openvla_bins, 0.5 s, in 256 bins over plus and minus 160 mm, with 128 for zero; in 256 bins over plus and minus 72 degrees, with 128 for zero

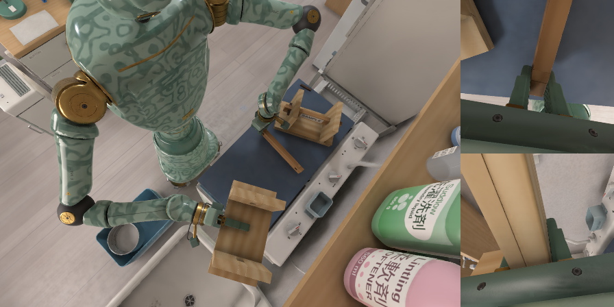R 43 221 661, 96 28 -1, -7 29 96, 26. L 142 -100 967, 2 38 93, -75 61 -24, 18. Base. Camera 1776, 7 -29 -95

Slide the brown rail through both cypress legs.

128 128 128 128 128 128 37 129 115 52 124 137 159 0 128 128 128
